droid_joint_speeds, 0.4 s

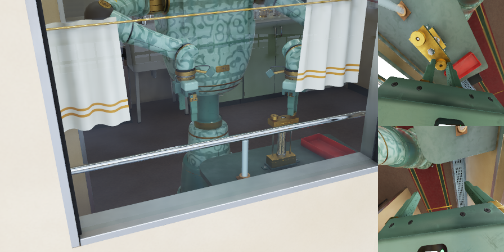R joints 92 51 -125 131 88 -75 20, 291 -216 240, 0 1 -100, 100 -7 0, 110. L joints 57 34 -79 101 95 -106 -45, 402 141 213, 0 0 -100, -58 81 0, 27. Torso joints 553. Base. Camera 1544 -742 778, -84 36 -40, 40 91 -4

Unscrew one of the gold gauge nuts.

[0.00, 0.00, 0.00, 0.00, 0.00, 0.00, 0.00, 0.00, 0.01, 0.01, -0.02, 0.01, 0.00, 0.01, 0.25, 1.00, 0.000, 0.000, 0.000, 0.000]
